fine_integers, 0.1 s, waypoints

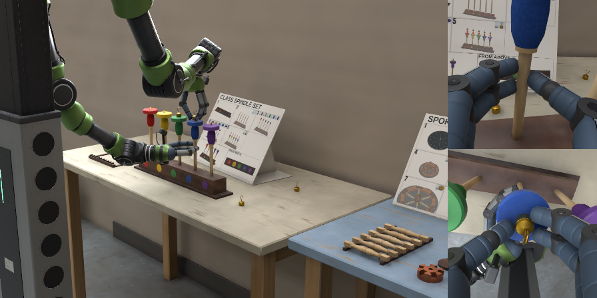R 585 53 262, 1 -4 -100, 18 -98 4, 15, tips 0 -16 145, 12 16 146, -12 16 146. L 580 53 145, 96 -28 1, -28 -96 0, 7, tips 0 13 145, 12 -11 146, -12 -11 147. Base. Camera -946 -1530 740, 70 66 -26, 68 -73 0
58502,5284,26189,30870,2780,159,1533,0,-1625,14511,1151,1606,14602,-1152,1629,14614,57997,5321,14475,20609,-2951,20778,651,0,1256,14454,1151,-1112,14642,-1152,-1099,14661,0,0,0

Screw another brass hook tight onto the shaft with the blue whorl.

58449,5402,26476,28720,12021,237,1312,0,-1533,14511,1152,1704,14603,-1151,1731,14615,58015,5381,14439,19695,-4590,19708,0,0,122,13986,1152,-103,14251,-1152,-45,14234,33,1,1
